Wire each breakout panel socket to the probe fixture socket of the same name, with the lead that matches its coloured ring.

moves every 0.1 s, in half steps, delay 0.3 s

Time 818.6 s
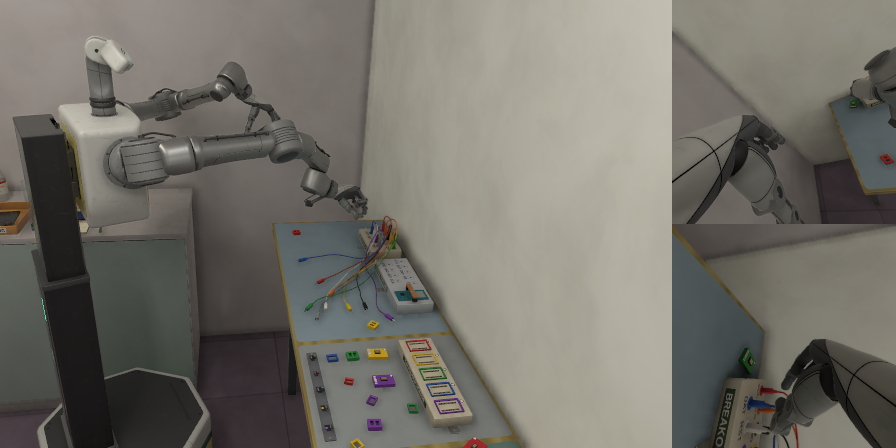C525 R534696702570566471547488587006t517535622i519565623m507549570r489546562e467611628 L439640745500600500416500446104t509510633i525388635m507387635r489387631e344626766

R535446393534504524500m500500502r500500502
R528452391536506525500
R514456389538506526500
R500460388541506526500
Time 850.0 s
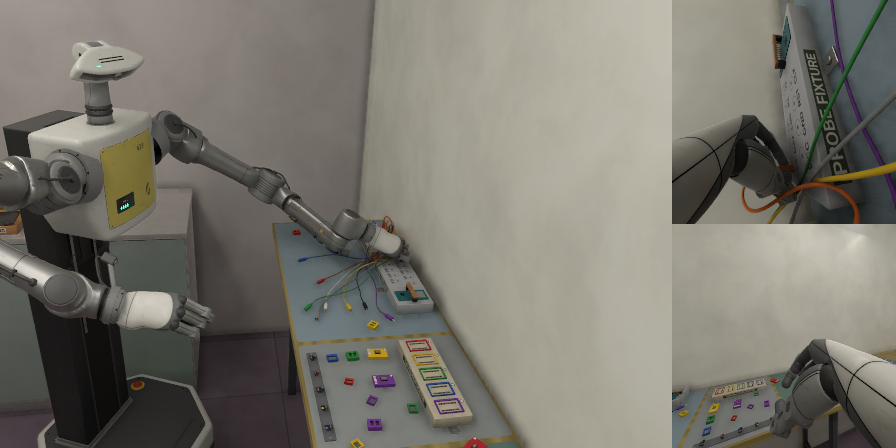C525 R445653466557567547581462456008t517533622i519568624m507546580r489544571e324583452 L565712647556562555425509566000t518460622i519440623m507451567r489453560e449670688

L494494499t499505500i499494500m499501508r500502507
L482468486t499505501i499494501r500500505
L470438475498500501500t500502500i500498500m500499504
L463418466490502510500e514462524
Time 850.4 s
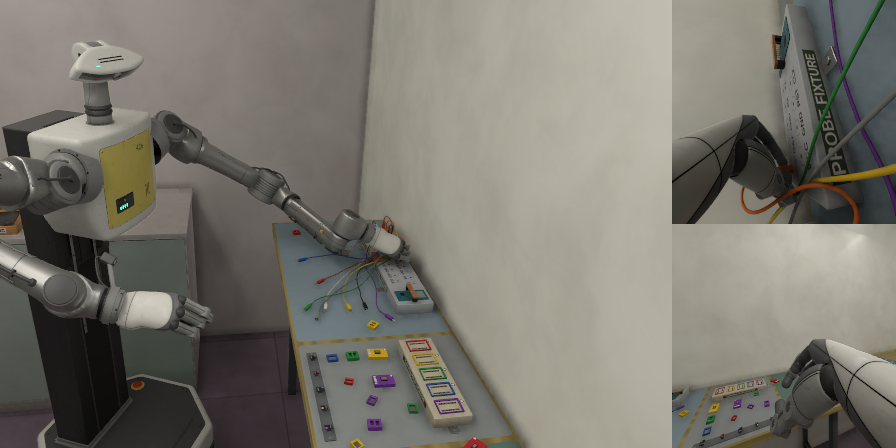C525 R444653466557567547581462456008t517533622i519568624m507546580r489544571e324583452 L565712647556562555426509566000t518462622i519438623m507453574r489456566e449671688

L453412466483504521500t500499500i500501500e519448531
L442420488478506530500e509442547
L432438511472506535500t500502500i500498500e494444561
L424462527469508538500
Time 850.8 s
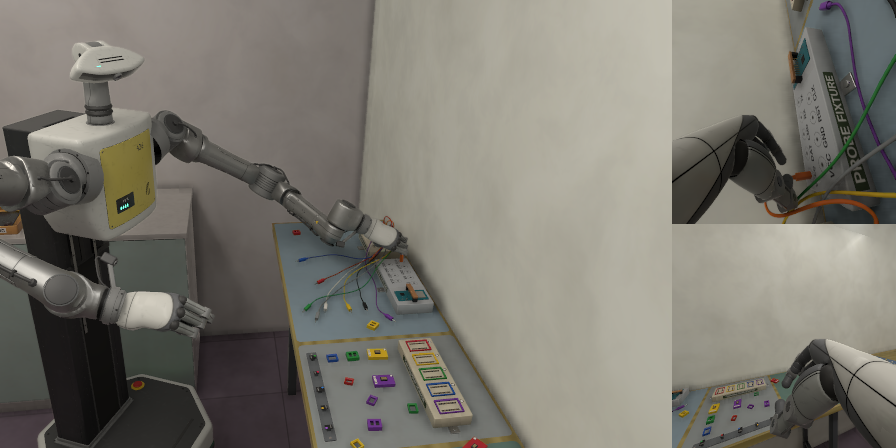C525 R444653466557567548581462456008t517533622i519568624m507546580r489544571e324583452 L559699641554568551426508567006t517466622i519433623m507453580r489456571e450663694

L420484538467508542500
L421498542465508543500
L425504541465508543500
L428506542466508545500
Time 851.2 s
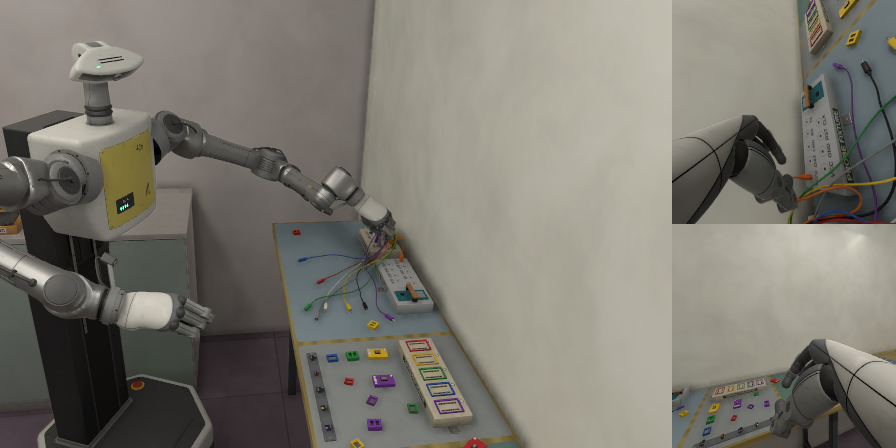C525 R444653466557567548581462456008t517533622i519568624m507546580r489544571e324583452 L545689641539585535428504569008t517467622i518432624m507453580r489456571e448655705

L428506542466508545500
L427506540465508543500
L425508541467506542500
L425514541467506542500
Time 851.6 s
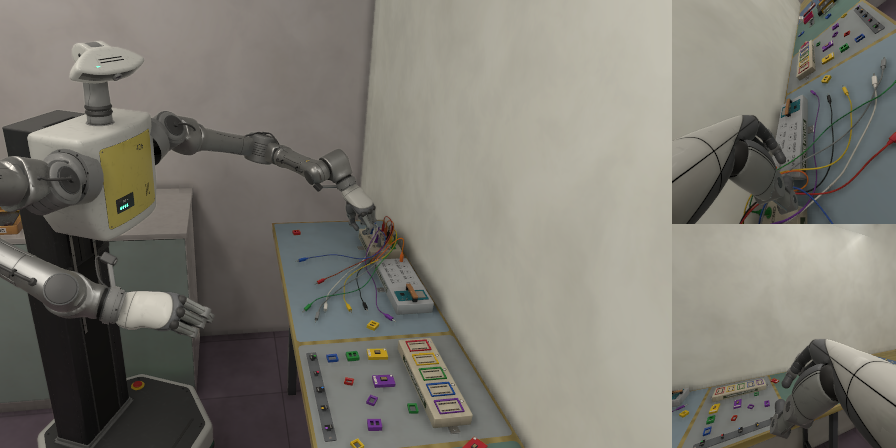C525 R444653466557567548581462456008t517533622i519568624m507546580r489544571e324584452 L528690649511599511432500573009t517467622i519431624m507453580r489456571e439646720

L424524540467508542500
L426538536467508539500
L432552531470506536500
L445568521475506533500
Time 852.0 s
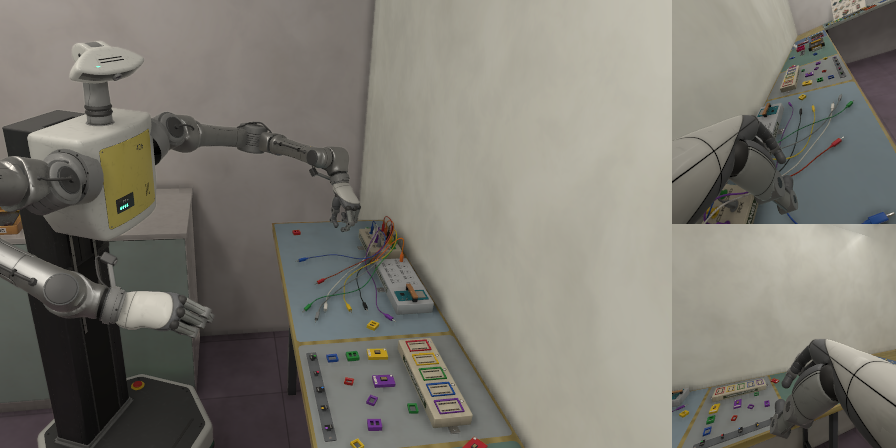C525 R444653466557567548581462456008t517533622i519568624m507546580r489544571e324584452 L511693656481597487437498577009t517467622i519431624m507453580r489456571e430642729

L462576510481504525500
L477570500488502514500
L488556497495502507500
L492530499
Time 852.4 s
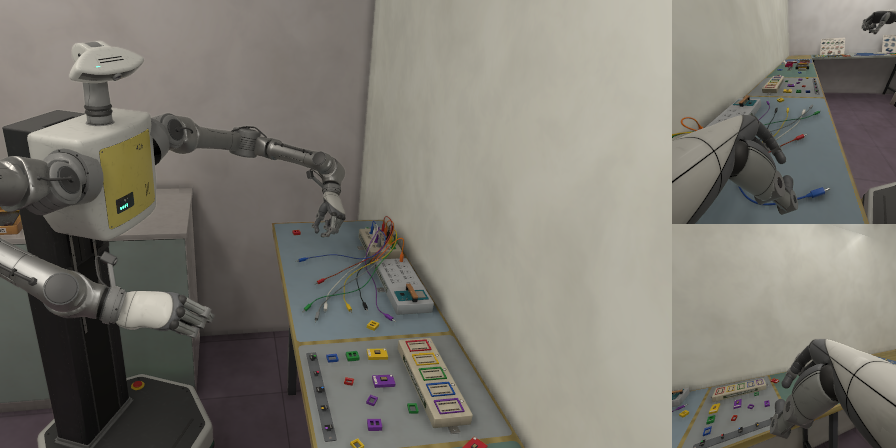C525 R444653466557567547581462456008t517533622i519568624m507546580r489544571e324584452 L495703662456584469441500581009t517467622i519431624m507453580r489456571e424648731

hold
L497498500500500500500
hold
L496500498
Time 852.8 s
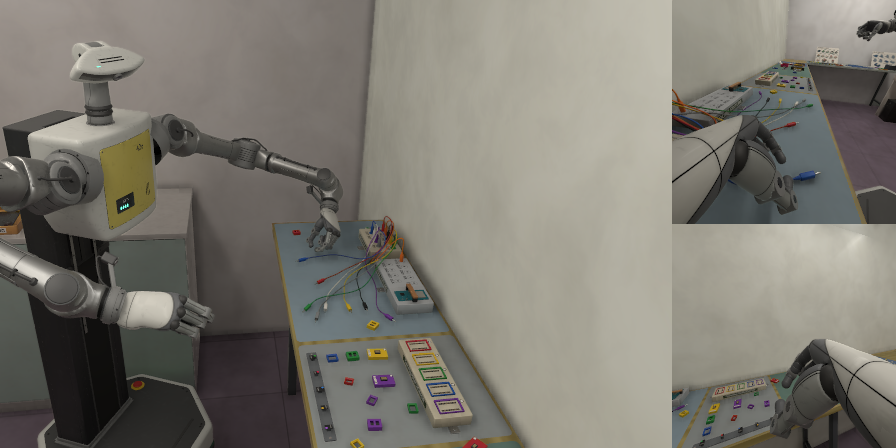C525 R445653466557567547581462456008t517533622i519568624m507546580r489544571e324584452 L492715661450579465443500582009t517467622i519431624m507453580r489456571e424656727

L484506490500498500500
L472514481
L466520476500498500500
L469522476
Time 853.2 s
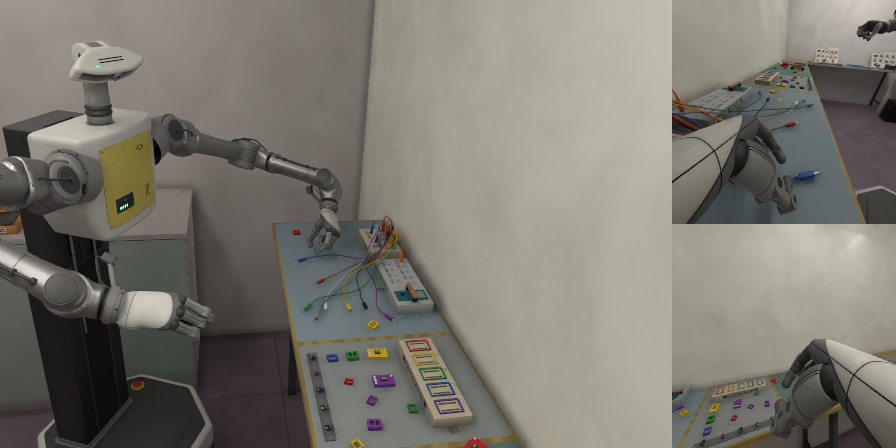C525 R445653466557567547581462456008t517533622i519568624m507546580r489544571e324584452 L491715661450579465442500582009t517467622i519431624m507453580r489456571e423657728

L479522483
L488520492
L492514496e499502498
L494508499
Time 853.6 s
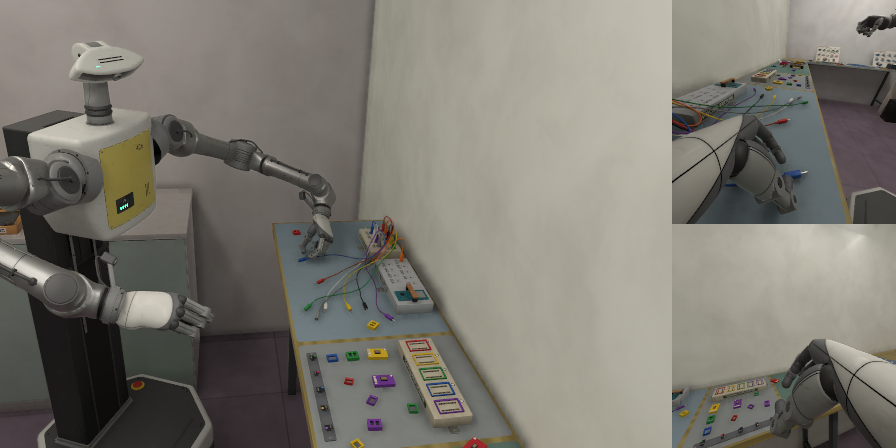C525 R444653466557567547581462456008t517533622i519568624m507546580r489544571e324584452 L485719656450579464441500581009t517467622i519431624m507453580r489456571e420658729

hold
L498502501500498500500
Li499500500
hold
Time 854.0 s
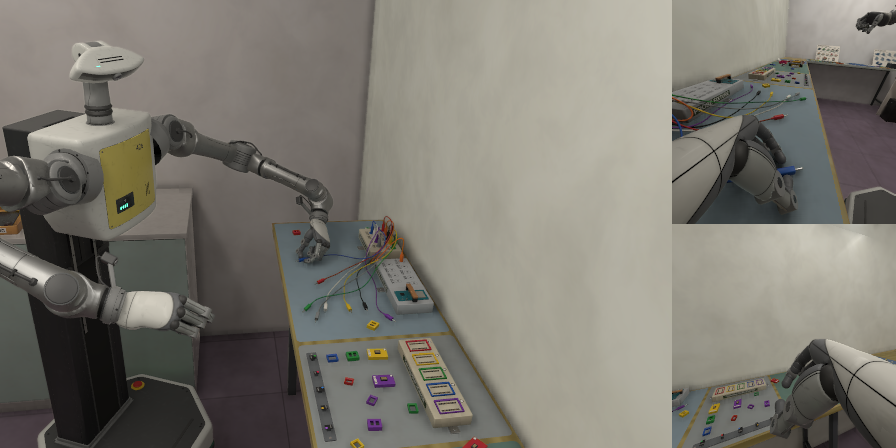C525 R444653466557567547581462456008t517533622i519568624m507546580r489544571e324584452 L484723655450579464441500581009t517467622i519431624m507453580r489456571e420659729

Lt500499501i500502501
Lt501496501i501504501
Li501505500
Lt501495500i500506500
Lt501495500i500505500
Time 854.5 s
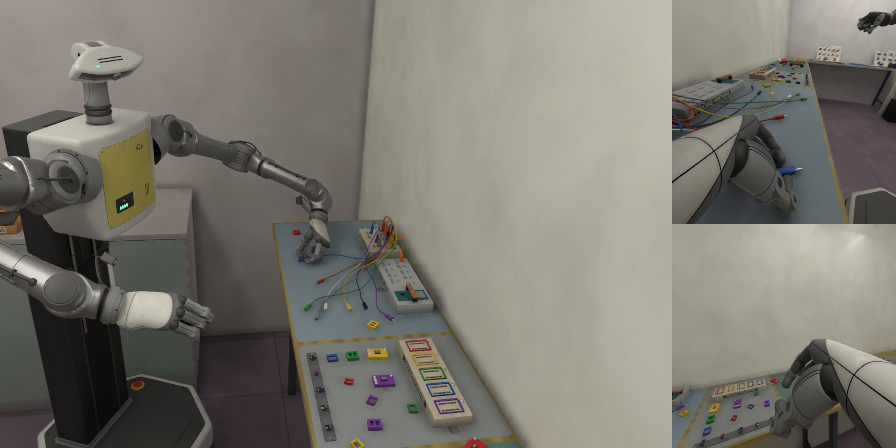C525 R444653466557567547581462456008t517533622i519568624m507546580r489544571e324584452 L484723655450579464441500581008t517467622i518432624m507453580r489456571e420659729

Lt501495500i501505500
Lt500499500i500503500
Lt501491497i502509495m500500498r500500499
Lt502482493i503516490m500500496r500500497
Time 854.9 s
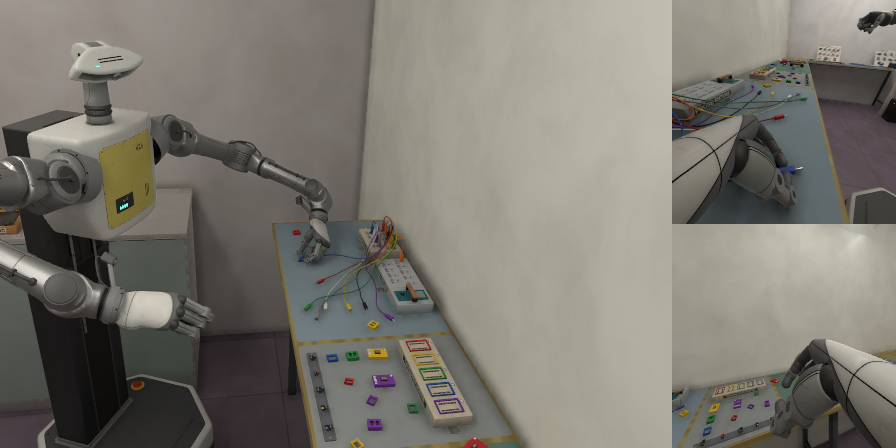C525 R444653466557567547581462456008t517533622i519568624m507546580r489544571e324584452 L484723655450579464441500581000t518462622i519438624m507453580r489456571e420659729

Lt502476489i504521486
L497498500t503477490m500500497r500500497
L499492498t502477490i504521487m500500497r500500497
L500482500t502480491i503519489m500500497r500500497
